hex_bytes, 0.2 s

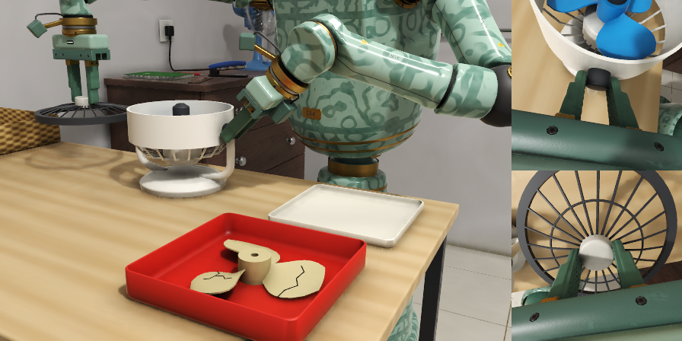R -343 133 1031, 0 100 0, -86 0 51, 37. L -37 170 854, -63 71 33, 47 0 89, 25. Base. Camera 1031, 0 27 96, 100 0 0

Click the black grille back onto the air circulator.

8017A5617800800800BE6800800800800800800DC1800800800
